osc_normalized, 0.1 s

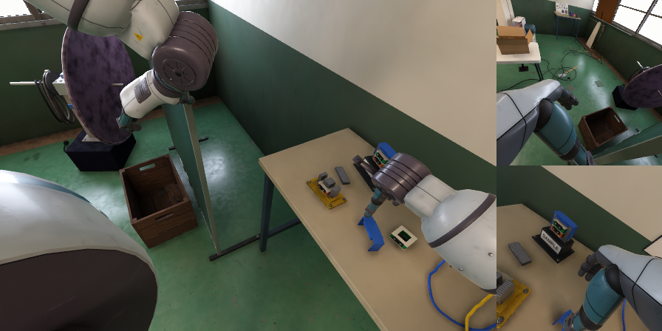R 681 -66 95, 2 3 -100, 89 -45 0, 87, tips 21 4 153, 30 111 155, 6 111 155. L 402 496 375, 53 39 -75, 76 -61 23, 119, tips 21 13 152, 30 -130 154, 6 -130 154. Base. Camera 116 46 684, 58 39 -72, 56 -83 0

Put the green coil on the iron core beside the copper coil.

[-0.028, -0.144, -0.017, 0.056, -0.028, 0.005, -0.46, 0.000, 0.000, 0.000, 0.000, 0.000, 0.000, 0.000, 0.000, 0.000, 0.000, 0.000, 0.000, 0.000, 0.000, 0.000, -1.00, 0.000, 0.000, 0.000, 0.000, 0.000, 0.000, 0.000, 0.000, 0.000, 0.000, 0.000, 0.000]
